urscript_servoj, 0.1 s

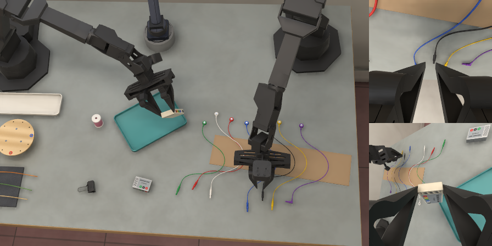R joints 67 21 87 -28 37 -90, 334 34 139, 49 44 -75, 4 -87 -49, 39. L joints 25 21 104 -21 27 34, 537 285 39, 52 -6 -85, 13 99 1, 16. Camera 1062 192 1541, -44 -7 -90, 2 100 -9
servoj([1.1724, 0.3724, 1.5156, -0.4893, 0.6422, -1.5676]) # right
rq_move(103) # right
servoj([0.4362, 0.3722, 1.8114, -0.3746, 0.4628, 0.5987]) # left
rq_move(192) # left

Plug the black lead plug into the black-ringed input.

rq_move(120) # right
servoj([0.4210, 0.4084, 1.8067, -0.3753, 0.4374, 0.5966]) # left
